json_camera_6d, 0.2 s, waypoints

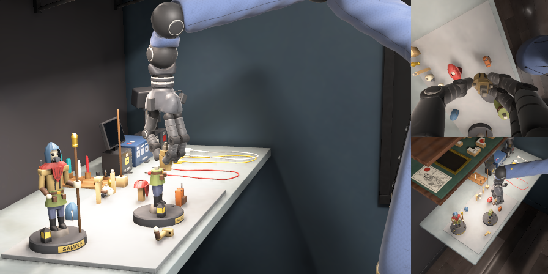R -109 46 1756, 1 98 18, 72 12 -69, 26, tips 0 -24 175, 15 26 177, -15 25 178. Base. Camera 548, -2 -98 -20
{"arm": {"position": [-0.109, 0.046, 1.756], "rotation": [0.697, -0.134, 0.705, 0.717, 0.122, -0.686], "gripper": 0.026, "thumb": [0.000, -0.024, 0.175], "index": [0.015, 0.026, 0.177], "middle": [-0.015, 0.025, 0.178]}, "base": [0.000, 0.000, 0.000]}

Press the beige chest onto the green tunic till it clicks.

{"arm": {"position": [-0.116, 0.035, 1.724], "rotation": [0.868, -0.092, 0.489, 0.497, 0.147, -0.855], "gripper": 0.011, "thumb": [0.000, 0.013, 0.156], "index": [0.015, -0.005, 0.164], "middle": [-0.015, -0.007, 0.164]}, "base": [0.000, 0.000, 0.000]}
